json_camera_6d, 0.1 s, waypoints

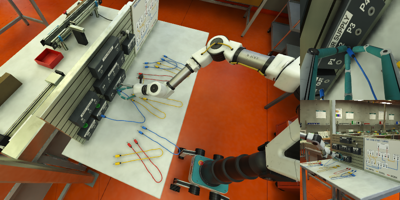R -199 -62 967, -83 -3 56, 45 57 69, 14, tips 0 -15 200, 11 8 197, -12 0 195. Base. Camera 899, 2 -49 -87
{"arm": {"position": [-0.199, -0.062, 0.967], "rotation": [0.341, -0.820, 0.459, 0.449, 0.571, 0.687], "gripper": 0.014, "thumb": [0.000, -0.015, 0.200], "index": [0.011, 0.008, 0.197], "middle": [-0.012, 0.000, 0.195]}, "base": [0.000, 0.000, 0.000]}

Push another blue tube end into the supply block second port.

{"arm": {"position": [-0.194, -0.059, 0.970], "rotation": [0.362, -0.806, 0.468, 0.180, 0.553, 0.814], "gripper": 0.016, "thumb": [0.000, -0.016, 0.200], "index": [0.012, 0.008, 0.197], "middle": [-0.012, 0.001, 0.195]}, "base": [0.000, 0.000, 0.000]}
